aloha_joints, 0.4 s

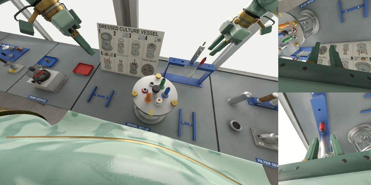R joints 95 32 -79 62 133 -115 -25, 594 -228 1084, -2 20 -98, -100 -7 0, 32. L joints 110 77 -89 120 -94 102 163, 374 281 1144, 0 -42 -91, 50 79 -36, 26. Torso joints 366. Base. Head 15 62. Camera 120 17 1384, 46 12 -88, 25 -97 0
[1.921, 1.346, -1.549, 2.086, -1.633, 1.780, 2.838, 0.24, 1.650, 0.567, -1.375, 1.088, 2.325, -2.009, -0.443, 0.29, 0.366, 0.000, 0.000, 0.000, 0.255, 1.075]

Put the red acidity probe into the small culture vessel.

[1.921, 1.346, -1.549, 2.086, -1.632, 1.780, 2.838, 0.24, 1.601, 0.561, -1.365, 1.080, 2.263, -1.950, -0.472, 0.29, 0.366, 0.000, 0.000, 0.000, 0.254, 1.074]
